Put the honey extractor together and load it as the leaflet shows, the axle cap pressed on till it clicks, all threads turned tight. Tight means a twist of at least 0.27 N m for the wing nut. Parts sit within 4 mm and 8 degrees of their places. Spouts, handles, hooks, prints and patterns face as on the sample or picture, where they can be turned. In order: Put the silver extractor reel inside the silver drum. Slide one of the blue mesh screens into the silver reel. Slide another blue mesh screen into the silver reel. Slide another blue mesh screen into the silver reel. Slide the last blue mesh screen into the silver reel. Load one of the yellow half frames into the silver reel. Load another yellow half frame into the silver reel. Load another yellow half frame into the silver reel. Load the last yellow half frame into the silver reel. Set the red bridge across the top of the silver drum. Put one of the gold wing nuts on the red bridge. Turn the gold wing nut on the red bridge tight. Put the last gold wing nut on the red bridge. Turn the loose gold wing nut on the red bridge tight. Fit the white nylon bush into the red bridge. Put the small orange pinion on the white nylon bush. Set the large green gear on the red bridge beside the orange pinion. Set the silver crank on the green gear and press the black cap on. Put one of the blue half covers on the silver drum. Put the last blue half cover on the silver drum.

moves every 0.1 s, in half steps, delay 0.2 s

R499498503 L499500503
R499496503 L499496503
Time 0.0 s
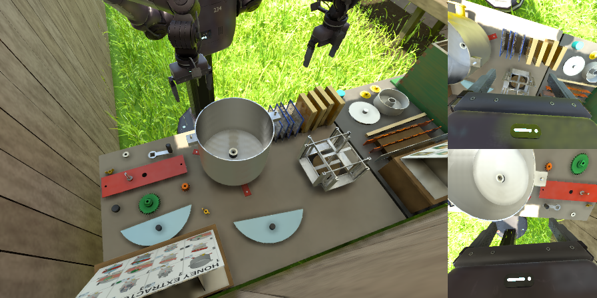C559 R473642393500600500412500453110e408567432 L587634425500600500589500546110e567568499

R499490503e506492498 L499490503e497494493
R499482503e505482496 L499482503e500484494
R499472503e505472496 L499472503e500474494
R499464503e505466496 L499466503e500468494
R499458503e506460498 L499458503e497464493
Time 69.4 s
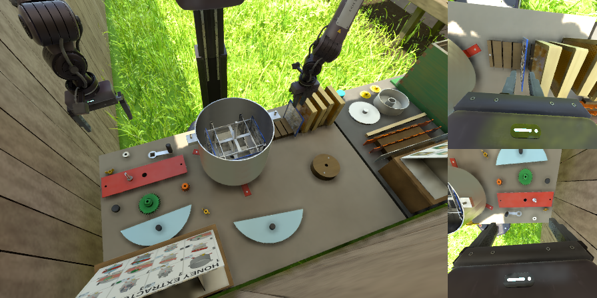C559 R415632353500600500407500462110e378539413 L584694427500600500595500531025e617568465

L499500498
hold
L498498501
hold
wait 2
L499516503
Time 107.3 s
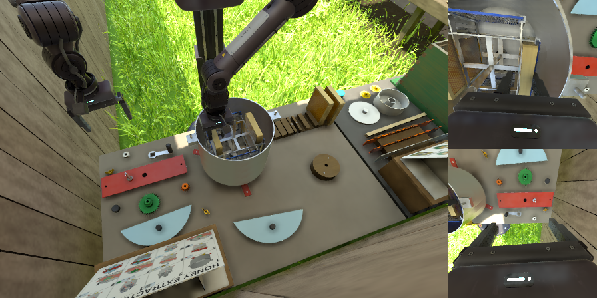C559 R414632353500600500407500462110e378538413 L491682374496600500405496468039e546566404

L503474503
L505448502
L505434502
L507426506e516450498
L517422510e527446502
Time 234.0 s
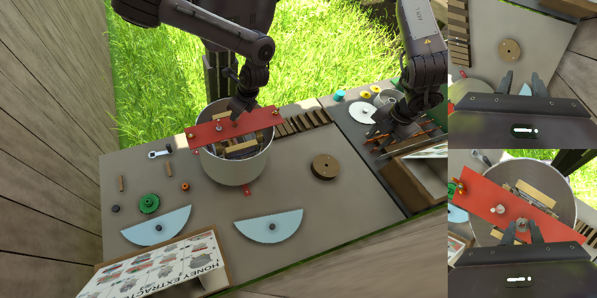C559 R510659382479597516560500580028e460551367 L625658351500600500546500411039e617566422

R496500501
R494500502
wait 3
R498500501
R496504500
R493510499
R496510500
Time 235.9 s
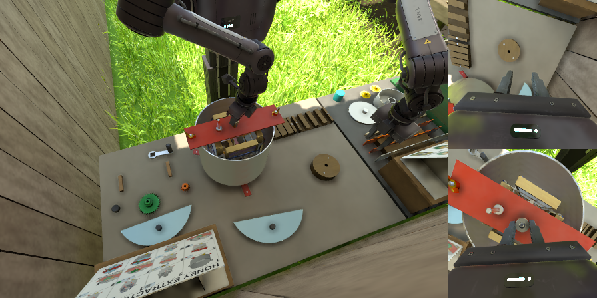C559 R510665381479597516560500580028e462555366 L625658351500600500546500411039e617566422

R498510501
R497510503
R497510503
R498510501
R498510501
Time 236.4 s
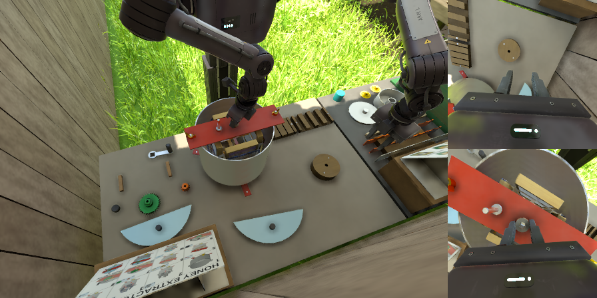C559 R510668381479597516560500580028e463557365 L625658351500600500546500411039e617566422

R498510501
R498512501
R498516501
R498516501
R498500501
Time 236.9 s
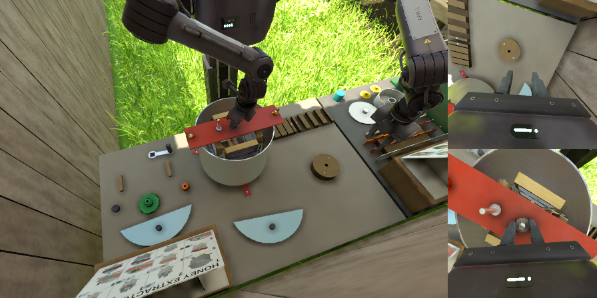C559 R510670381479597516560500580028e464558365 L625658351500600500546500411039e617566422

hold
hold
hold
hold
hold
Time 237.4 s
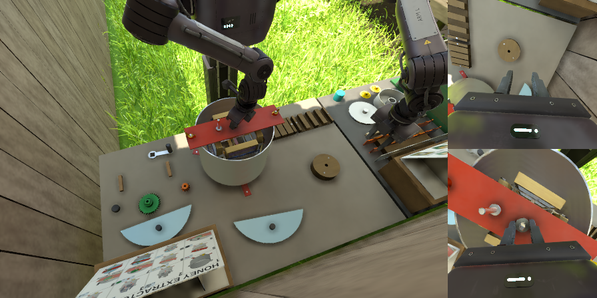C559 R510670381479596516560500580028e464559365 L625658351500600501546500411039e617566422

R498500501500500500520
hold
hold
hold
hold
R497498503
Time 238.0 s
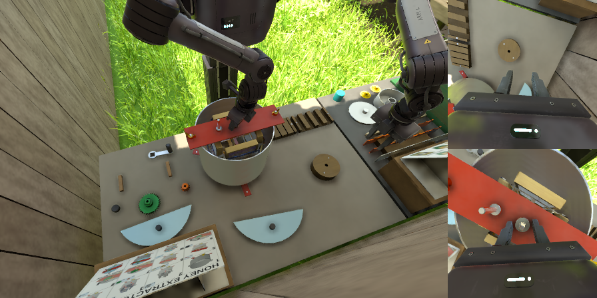C559 R510671381479596516560500580048e464559365 L625658351500600500546500411039e617566422

hold
hold
hold
R498476501500498500497
R496454501
R496448501
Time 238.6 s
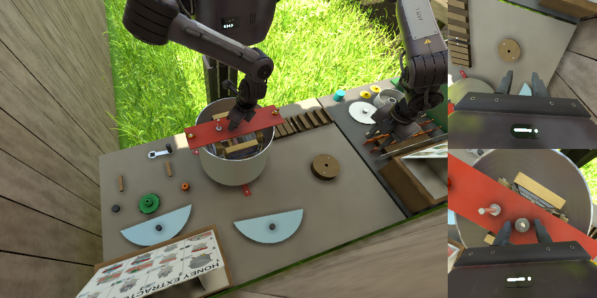C559 R510670381479596516560500580048e464559365 L625658351500600500546500411039e617566422

R497454497500502500500
R500462478499508498500
R499468455497514497500
R498478430497522497500
R495488412497528497500
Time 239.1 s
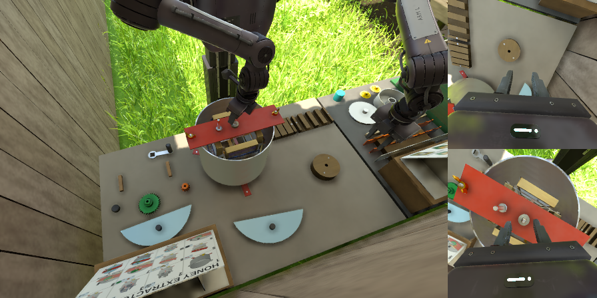C559 R510658379480597516562500579045e459552367 L625658351500600500546500411039e617566422

R489500403496530495500e488506496
R484508401496532495500
R477514404494534496500
R468522409492534497500
R458534416492536497500e474546484
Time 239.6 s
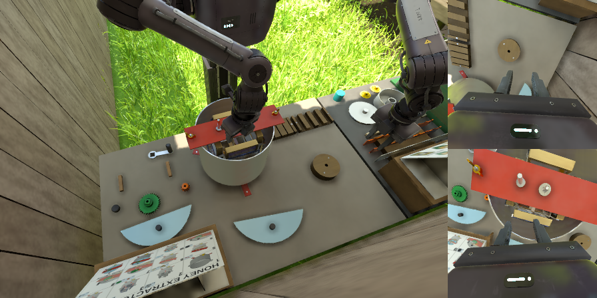C559 R508656354488598517580500560045e454553366 L625658351500600500546500411039e617566422

R449542426492536497500e466550485
R438550441492536497500e460546490
R431556456490538497500e448556493
R426562478491538499500e439558498
R422566494491536499500e431562506
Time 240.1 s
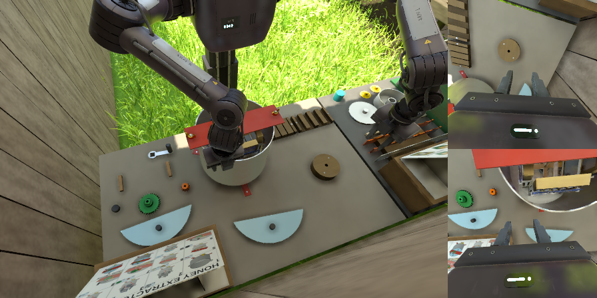C559 R496666332496599514596500529045e444563363 L625658350500600500546500411039e617566422

R426566508491534499500
R428568518493536499500
R433570527494534500500
R435572532492532501500
R442574534492532501500
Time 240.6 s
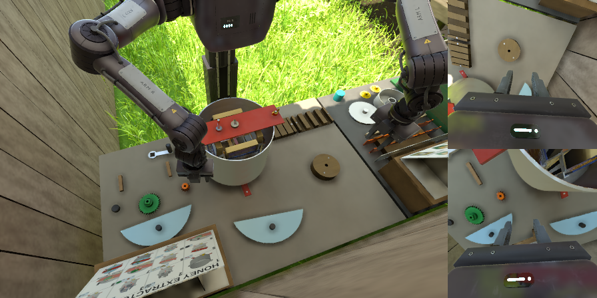C559 R475685330501600507600500494045e425578366 L624658351500600500546500411039e617566422

R448578536494530500500e464548523
R454582536496522501500e477552518
R459584532496514501500e488552513
R473578524498508501500e500546506
R483566517e511540500
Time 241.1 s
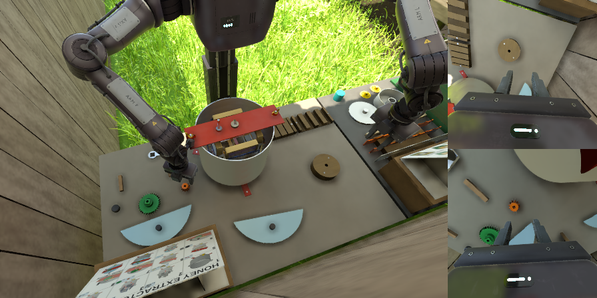C559 R460707339500600501594500466045e413590373 L624658351500600500546500411039e617566422

R493546509
R498526505
R501510502
R501502502
hold
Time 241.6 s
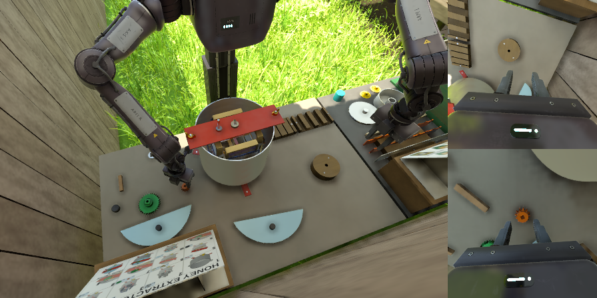C559 R455724343500600500593500463045e414599374 L624658350500600500546500411039e617566422

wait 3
R501498502
hold
hold
R501518504
R502538506
R502540506
R501530502
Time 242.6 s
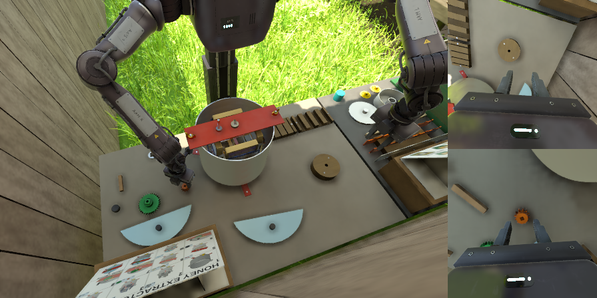C559 R456726343500600500593500463045e415600373 L624658351500600500546500411039e617566422

R501516502
hold
hold
hold
R499498503498500501460
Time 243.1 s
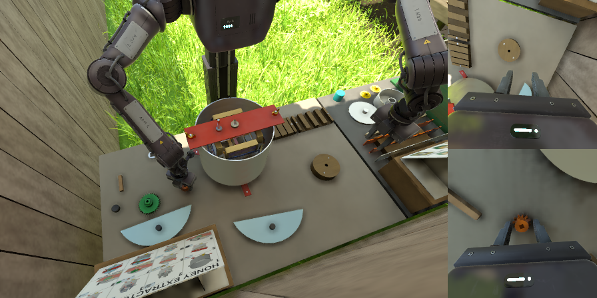C559 R456733343500600500593500463045e418605373 L624658351500600500546500411039e617566422

R499498503498500501460
R501498502500500500460
R500498500500500500462
hold
hold
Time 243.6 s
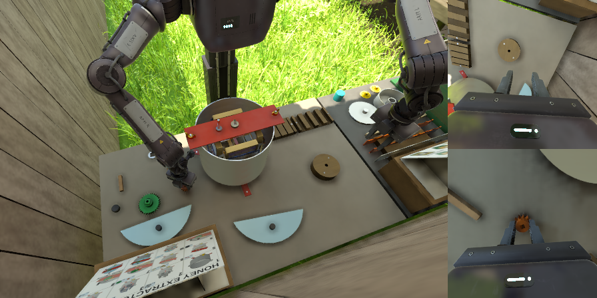C559 R456733343500600500593500463027e418605373 L624658351500600500546500411039e617566422

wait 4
R497472499
R496444495
R497422488
R499406487500498500500e474450506
R504398488500496500500e480446504
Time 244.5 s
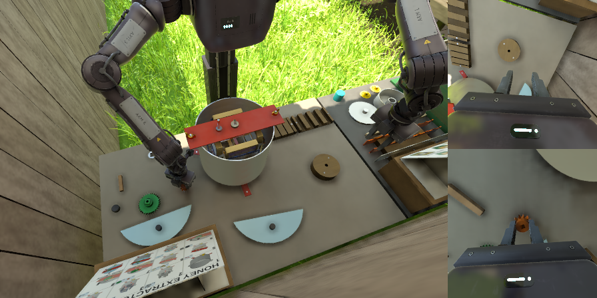C559 R455727342500600499593500463026e415601373 L624658350500600500546500411039e617566422

R509398490502494499500e484452504
R514398492503492501500e487460505
R520396496501490502500
R528398500500490500500
R534400504500492500500
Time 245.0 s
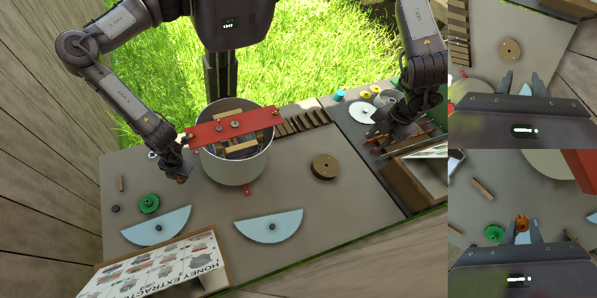C559 R457699339500600500594500467026e408588376 L624658351500600500546500411039e617566422

R541404512500492500500
R548408517500490500500e519464488
R555414523501490502500e531448481
R559420530501490502500e537442479
R565428539500490500500e544438480
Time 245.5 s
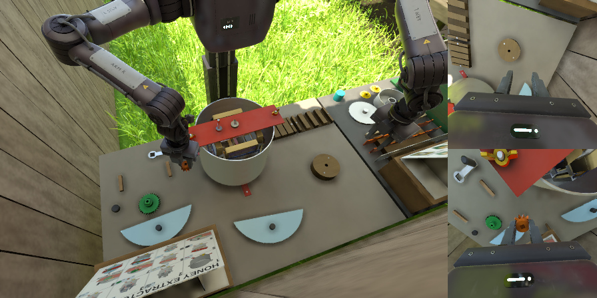C559 R467672340501600499597499476026e407578377 L624658351500600500546500411039e617567422

R569436548502490499500e547438483
R570444556502490499500e555438487
R569452561500490500500e555450487
R571462569500490500500e554464485
R569472576502492499500e562460488
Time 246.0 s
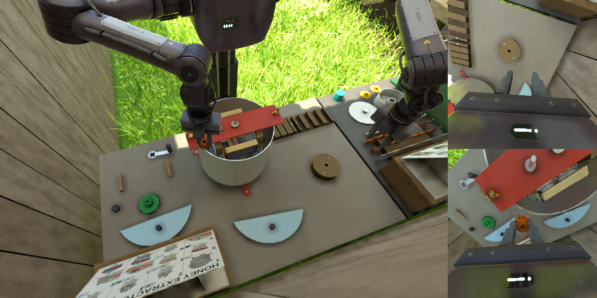C559 R486653351500600499599500485026e418561373 L624658351500600501546500411039e617566422

R564484580500492500500e565464489
R558498580500492500500e568482486
R546514572502492499500e560498483
R534528559501494497500
R520538539
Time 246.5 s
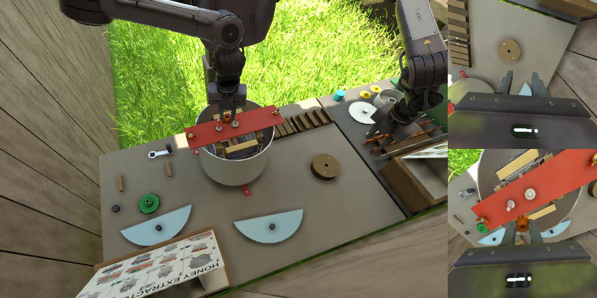C559 R504647372499600499600501494026e435552370 L625658351500600500546500411039e617566422

R508540520500498500500
R501532508500498500500
R497520503
R496508501
hold
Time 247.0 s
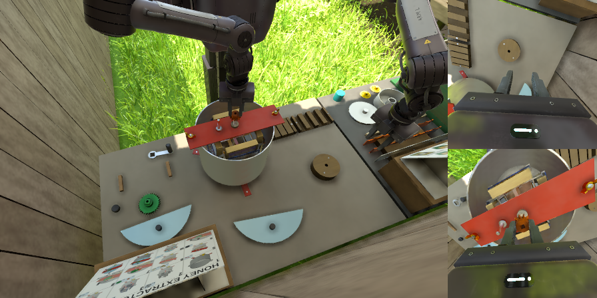C559 R510657381500600499600500497026e445556366 L625658351500600500546500411039e617566422

hold
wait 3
R496500501
hold
hold
R498498501
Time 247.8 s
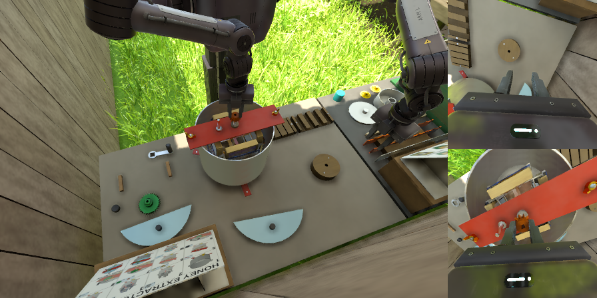C559 R510658381500600499600500497026e445556366 L625658351500600500546500411039e617566422

hold
R498502501
R499508503
R499510503
R499510503
R499510503
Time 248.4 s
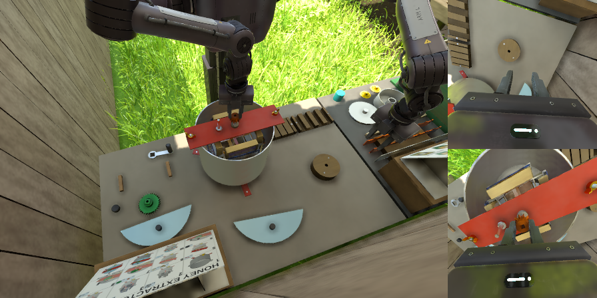C559 R510659381500600499600500497026e445557365 L625658351500600500546500411039e617566422

R498510501
R498510501
R498510501
R498510501
R498510501
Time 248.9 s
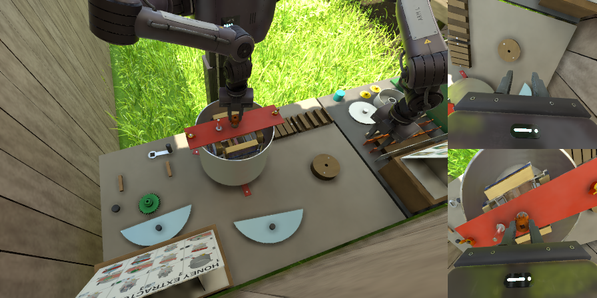C559 R510662381500600499600500497026e446559365 L625658351500600500546500411039e617566422

R498510501
R498512501
R498512501
R498510501
R498510501
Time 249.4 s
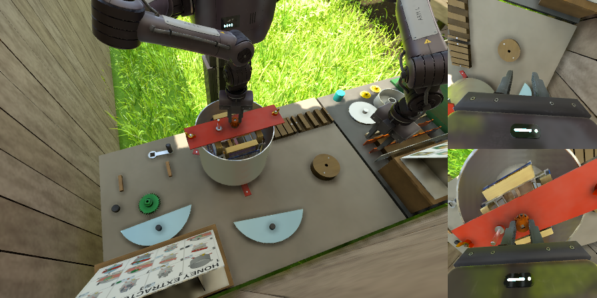C559 R510665381500600499600500497026e447561364 L625658351500600500546500411039e617566422

R498512501
R498500501
hold
hold
hold
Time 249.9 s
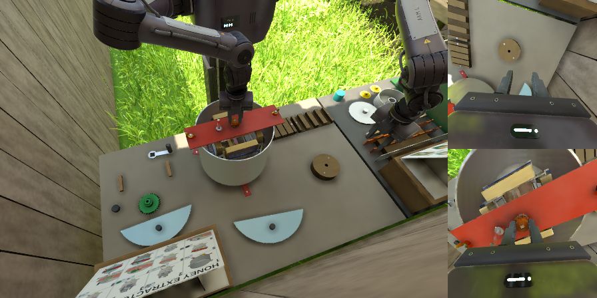C559 R510665381500600499600500497026e447561364 L625658351500600500546500411039e617566422

hold
hold
R496500501500500500520
hold
hold
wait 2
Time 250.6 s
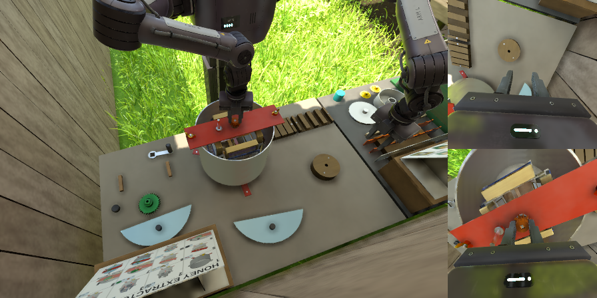C559 R510666381500600500600500497026e447561364 L625658351500600500546500411039e617566422

hold
hold
R499498503
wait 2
R498474501499500498508
R496446501
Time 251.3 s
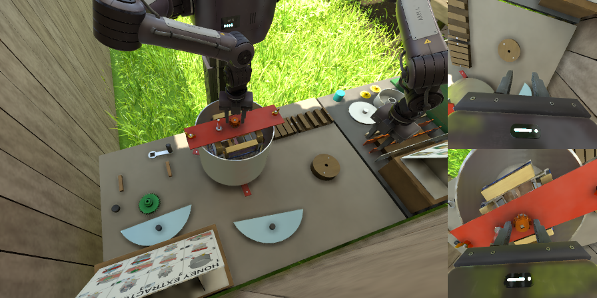C559 R510666381500600499600500497046e447561364 L625658351500600500546500411039e617566422

R488428496500500500500
R480424488
R470436478
R456456470e445482524
R439480460e434496524
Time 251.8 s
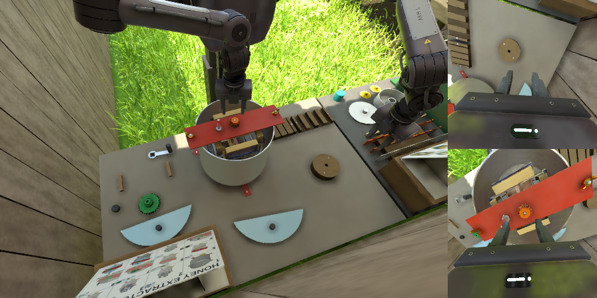C559 R507649379500600499600500497054e440554367 L625658351500600500546500411039e617566422

R425500448e427514523
R418518445e429526522
R416530445e434532522
R416540445e441534524
R419544448
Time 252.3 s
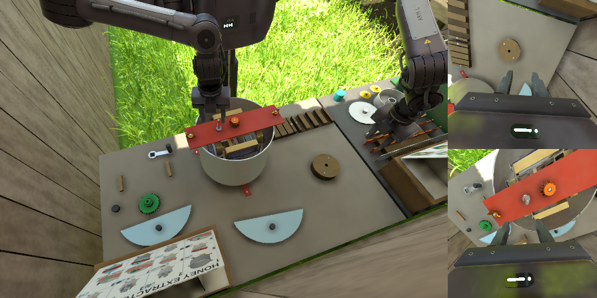C559 R488648365500600500600500497054e420555374 L624658351500600500546500411039e617566422

R422546451
R421552452
R421556454
R424556455
R425556457e475544514
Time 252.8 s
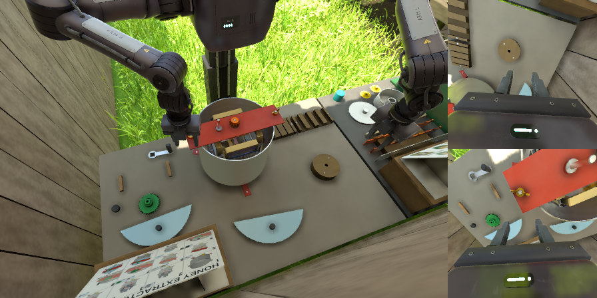C559 R466662351500600500600500497054e405566382 L624658351500600500546500411039e617566422

R425558459e482550509
R426562461e488542507
R428564460e494536502
R431564461e500532496
R432566465500500500500
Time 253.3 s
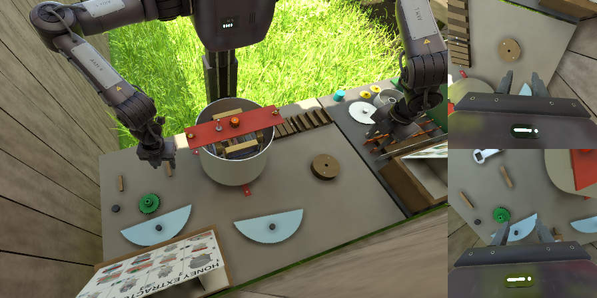C559 R445679338500600500600500497054e398577386 L624658351500600500546500411039e617566422

R435572466
R437576467e522534478
R444580473
R452584478
R465580482
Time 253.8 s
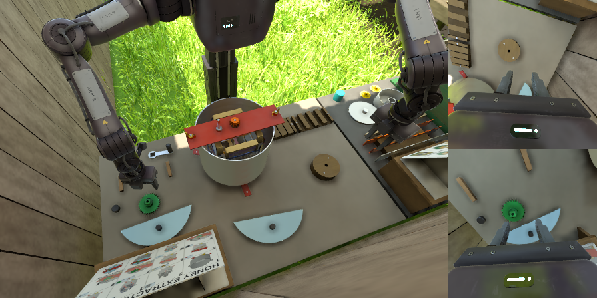C559 R428698329500600501600500497054e400585384 L624658351500600500546500411039e617566422

R477572490
R490552497
R498532501
R501512502
hold
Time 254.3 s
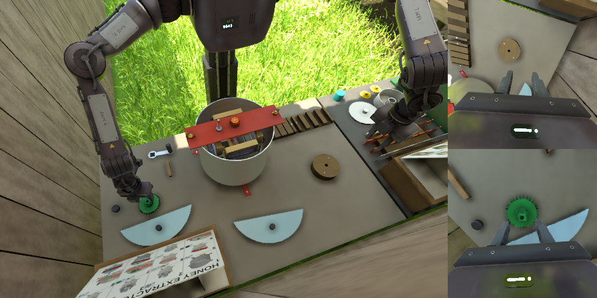C559 R418720324500600501600500497054e408596378 L624658350500600500546500411039e617566422

R501496502
hold
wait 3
R503496503
hold
hold
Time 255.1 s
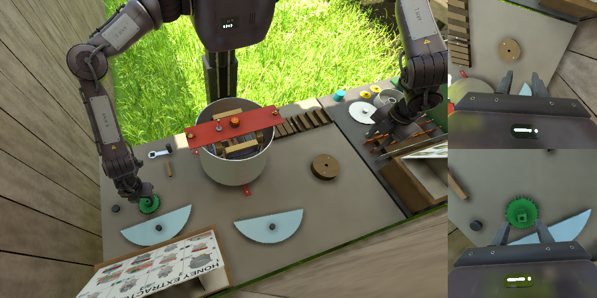C559 R418721324500600500600500497054e409597377 L624658351500600500546500411039e617566422

hold
R500516504
R498534505
R500542504
R501540504
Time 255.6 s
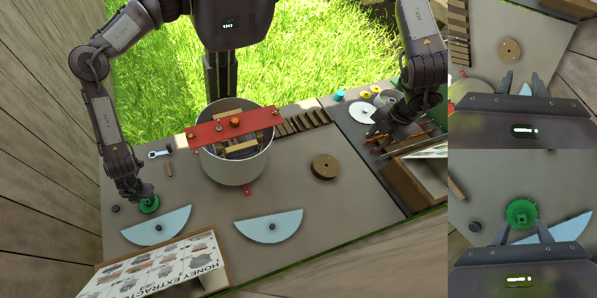C559 R419722324500600500600500497054e409598377 L624658351500600500546500411039e617566422

R501532504
R501522502
R501510504
hold
R501498502
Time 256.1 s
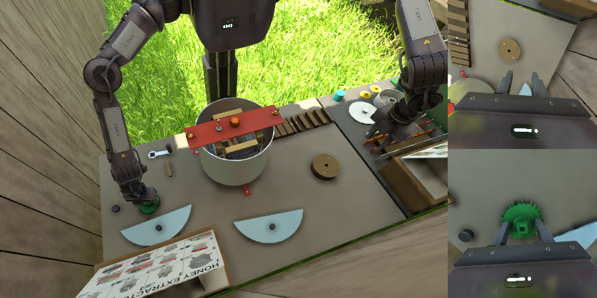C559 R418733325500600500600500497054e415605375 L624658351500600500546500411039e617566422

hold
hold
R501498504500500500460
R501496504500500500460
R501496502500500500460
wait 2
R500498504498500501460
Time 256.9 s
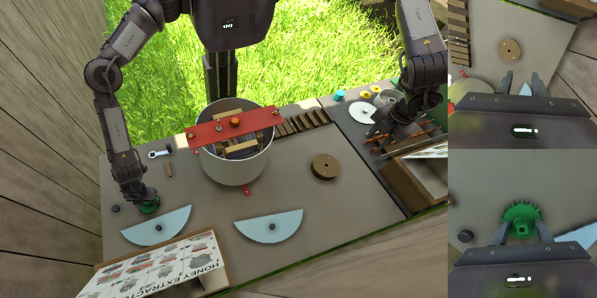C559 R418733325500600500600500497054e415606375 L624658351500600500546500411039e617566422

R499498503498500501490
R499498503500500500490
R501498502500500500490
hold
hold
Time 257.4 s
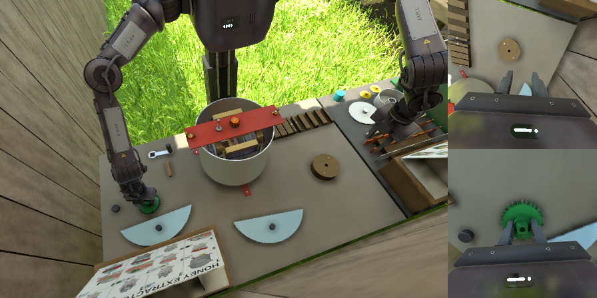C559 R418733325500600500600500497035e415606375 L624658351500600500546500411039e617566422

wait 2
R501472504
R503442503500504500500
R509414505500512500500
R515398511500520500500e461438516
R523392515500524500500e462446519
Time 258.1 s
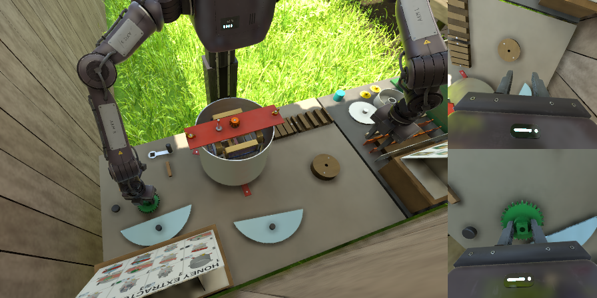C559 R419727325500600500600500496035e411601376 L624658350500600501546500411039e617566422

R533396517500526500500e467458524
R541400522502528499500
R546402525502528499500
R552404529501530502500
R558410533501532502500
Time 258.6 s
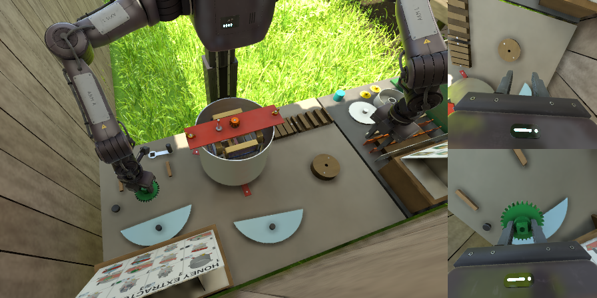C559 R426699328500600499596499473035e399587385 L624658351500600501546500411039e617566422

R563414535502532499500
R567418538502532499500
R570424541502532499500
R574428544500532500500e515474483 Le494506491
R577432547500530500500e525460475
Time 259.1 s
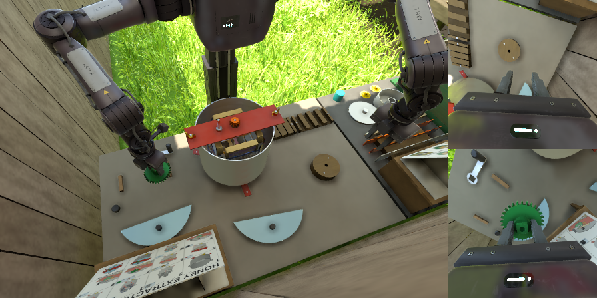C559 R442675337500600500584500446035e395582389 L624658351500600501546500411039e617566422

R579436548502530499500e529452471
R579442552502532499500e534444471
R581444556500532500500e542438470
R579448559500530500500e546440471
R581456562502530499500e557438471
